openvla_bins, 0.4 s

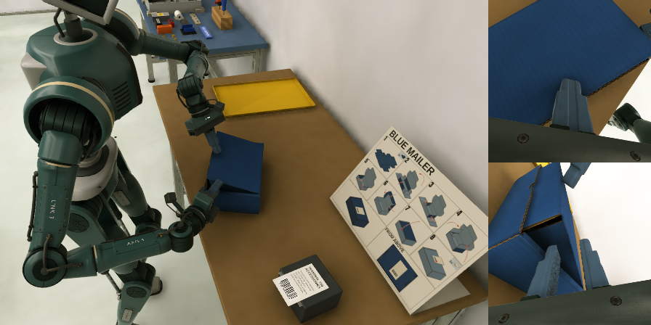R -79 73 1129, 37 -53 76, 30 -70 -64, 25. L -86 -42 1223, 35 87 35, -73 48 -48, 0. Base. Camera 1763, 4 -75 -66

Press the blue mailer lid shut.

131 133 79 136 102 194 69 123 143 141 128 128 128 1 128 128 128
